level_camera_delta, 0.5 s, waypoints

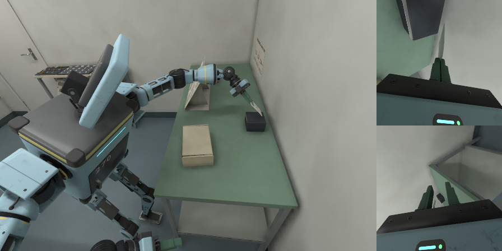R -96 644 187, 82 48 30, -52 85 5, 30. L 318 595 897, 55 61 -57, 71 -70 -8, 0. Base. Camera 802, -5 64 76, 100 8 0

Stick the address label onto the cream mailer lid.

R500500500 L381503359500492500499 B500500500
